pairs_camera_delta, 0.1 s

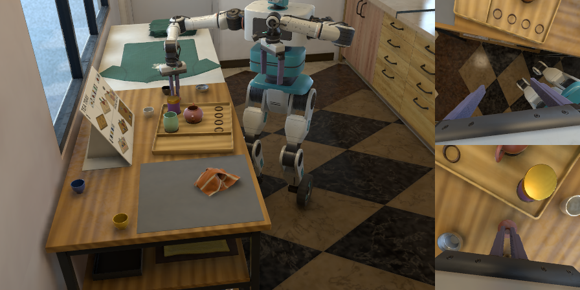R -218 -261 2306, 3 85 53, -94 21 -28, 15. L 248 -315 2048, 3 84 54, -44 -47 77, 128. Base. Camera 1872, -3 -84 -53

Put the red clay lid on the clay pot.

R: position x=+2 y=-25 z=-26 rotation rx=+0.0 ry=-1.3 rz=-0.8 grip=-4 | L: position x=+0 y=+0 z=+0 | base forward=+0 left=+0 turn_left=+0.0
